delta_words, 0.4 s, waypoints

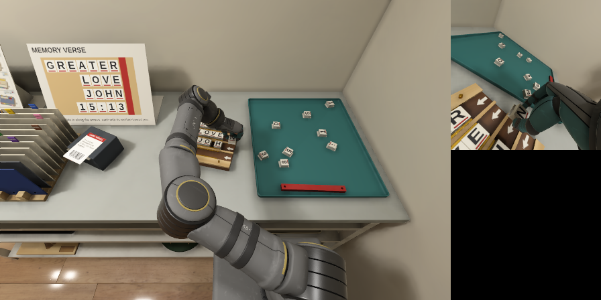R 28 557 479, 4 99 16, 98 -1 -19, 12, tips 13 21 104, 13 54 105, 6 37 53. Base. Head 0 53. Camera 633, 0 79 61, 100 0 0

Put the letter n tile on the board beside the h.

R left 9 down 11 near 6 cw 2 close 12t501513497i502487496m500500500 B500500500
